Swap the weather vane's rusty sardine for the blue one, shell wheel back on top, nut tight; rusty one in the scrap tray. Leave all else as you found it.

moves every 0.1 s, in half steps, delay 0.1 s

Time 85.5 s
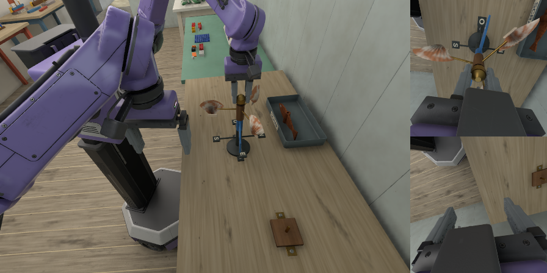C546 R471580320501600500599499489094e414557267 L520595377500600500600500497028e473509439

hold
L500500500
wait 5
L500500500500548500500
L500500500500598500500
L500500500500642500500e557526547
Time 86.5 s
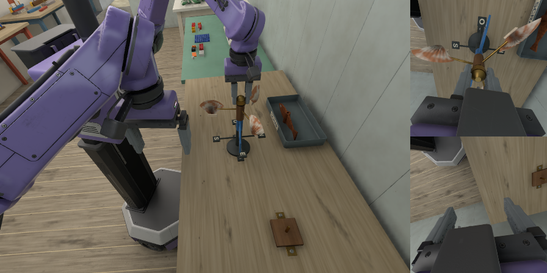C546 R471580320501600500599499489094e414557267 L520596377500600500600500494028e473509439

L500500500500658500500
L500502500500662500500e567540554
L500502500500662500500
L500502500500662500500e563550545
L500502500500664500500
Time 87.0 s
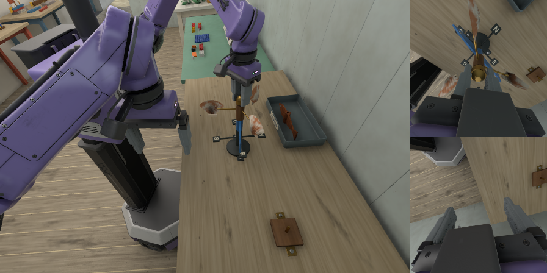C546 R471580320501600500599499489094e414557267 L520596377500600500546500411028e485515449

L500502500500664500500e558556536
L500502500500664500500
L498502501500662500500e552562528
L498502501500662500500
L498502501500662500500e544566521
